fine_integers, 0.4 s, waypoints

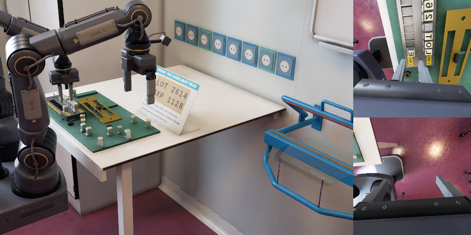R 294 -421 338, 0 0 -100, 0 -100 0, 110. L 347 231 96, 0 0 -100, 98 -18 0, 28. Base. Camera -364 -1476 818, 55 73 -41, 80 -60 1
29397,-42087,33786,-31401,3,34,11000,34709,23104,9578,24108,20087,-4,2815,0,0,0

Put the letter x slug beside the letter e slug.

29413,-42172,33758,-31403,3,18,11000,35110,17827,9751,29860,9768,-9,2815,16,-27,-2
